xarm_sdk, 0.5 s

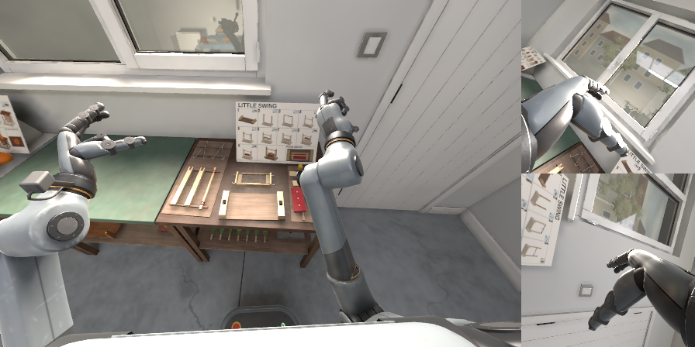R 582 -251 1163, 70 -71 -11, 67 59 46, 96, tips 17 -13 122, 29 106 123, 6 107 125, -13 40 67. L 473 293 1204, 84 -54 -1, -52 -80 -30, 96, tips 17 13 122, 29 -106 124, 6 -107 125, -13 -40 67. Base. Camera 129 -3 1416, 67 -3 -74, -4 -100 0
right.set_servo_cartesian([582.4, -251.3, 1162.8, 103.3, 61.7, 56.3])
right.set_gripper_position(850)
right.move_thumb(16.9, -13.0, 121.8)
right.move_index(29.1, 106.0, 123.5)
right.move_middle(5.6, 107.0, 124.6)
right.move_ring(-13.1, 39.9, 67.0)
left.set_servo_cartesian([472.9, 293.1, 1203.8, -92.4, -72.4, -120.7])
left.set_gripper_position(850)
left.move_thumb(16.8, 13.0, 121.8)
left.move_index(29.1, -105.9, 123.5)
left.move_middle(5.6, -106.9, 124.6)
left.move_ring(-13.1, -40.0, 67.0)
base.move(0.0, 0.0, 0.0)

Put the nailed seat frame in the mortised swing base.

right.set_servo_cartesian([602.6, -112.2, 1048.3, 148.2, 18.2, 94.1])
right.move_thumb(16.8, -12.7, 121.9)
right.move_ring(-13.0, 39.9, 67.3)
left.set_servo_cartesian([472.7, 292.8, 1203.8, -92.4, -72.4, -120.8])
left.move_thumb(16.8, 12.6, 122.0)
left.move_ring(-13.0, -40.0, 66.8)
